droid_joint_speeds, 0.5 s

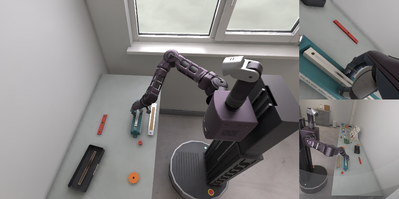R joints 103 42 -125 115 45 -57 93, 517 -137 53, 1 0 -100, 100 -2 1, 26, tips 12 19 104, 20 58 105, 5 58 105, -9 35 49, -18 34 44. Torso joints 602. Base. Camera 340 433 942, 10 -61 -78, -99 -10 -4

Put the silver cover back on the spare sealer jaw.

[0.17, 0.04, -0.03, 0.13, 0.11, -0.05, -0.01, 0.47, 0.000, -0.020, 0.000, 0.000, 0.018, 0.000, 0.000, 0.019, 0.000, 0.000, 0.001, 0.001, 0.002, -0.001, 0.002, 0.000, 0.000, 0.000, 0.000]
